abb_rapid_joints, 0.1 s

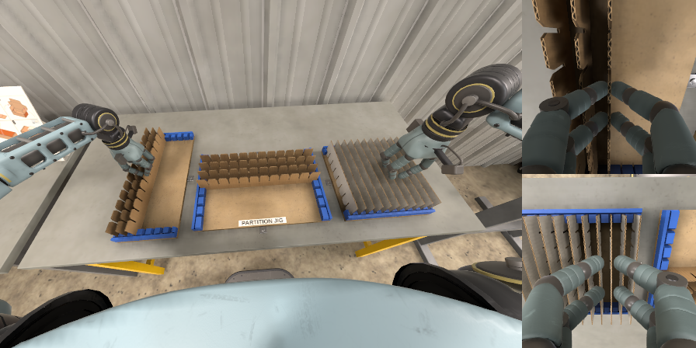R joints 23 97 -20 123 -83 89 120, 363 -378 202, 0 0 -100, -1 100 0, 9, tips 19 -12 131, 19 13 131, -19 13 131, -19 -13 131. L joints 76 62 -89 83 -95 78 -68, 508 380 71, 0 0 -100, 0 -100 0, 0, tips 19 8 131, 19 -8 132, -19 -7 132, -19 8 131. Torso joints 738. Base. Head -4 57. Camera 122 -5 593, 54 -4 -84, -7 -100 0
T_ROB_R: MoveAbsJ [22.7,96.6,-20.0,123.1,-83.1,89.1,120.2], vmax, fine, tool0;
T_ROB_R: g_MoveTo 8.9;
T_ROB_R: Set_thumb [18.6,-12.4,131.4];
T_ROB_R: Set_index [18.6,12.7,131.0];
T_ROB_R: Set_middle [-18.6,12.7,131.0];
T_ROB_R: Set_ring [-18.6,-12.7,131.0];
T_ROB_L: MoveAbsJ [75.9,61.8,-88.9,83.1,-95.5,78.0,-68.0], vmax, fine, tool0;
T_ROB_L: g_MoveTo 0.0;
T_ROB_L: Set_thumb [18.7,8.2,131.4];
T_ROB_L: Set_index [18.6,-7.5,131.8];
T_ROB_L: Set_middle [-18.6,-7.4,131.6];
T_ROB_L: Set_ring [-18.6,8.4,131.3];
Set_torso [738.3];
Set_base [0.0,0.0,0.0];
Set_head [-4.0,57.1];

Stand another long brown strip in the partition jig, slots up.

T_ROB_R: MoveAbsJ [22.7,96.6,-20.0,123.1,-83.0,89.0,120.2], vmax, fine, tool0;
T_ROB_R: Set_thumb [18.6,-11.7,130.9];
T_ROB_R: Set_index [18.6,13.0,130.6];
T_ROB_R: Set_middle [-18.6,12.9,130.6];
T_ROB_R: Set_ring [-18.6,-13.0,130.6];
T_ROB_L: MoveAbsJ [75.9,61.8,-88.9,83.2,-95.5,77.9,-68.0], vmax, fine, tool0;
T_ROB_L: Set_thumb [18.7,-3.0,124.8];
T_ROB_L: Set_index [18.6,11.2,121.1];
T_ROB_L: Set_middle [-18.6,12.1,120.9];
T_ROB_L: Set_ring [-18.6,-10.6,121.3];
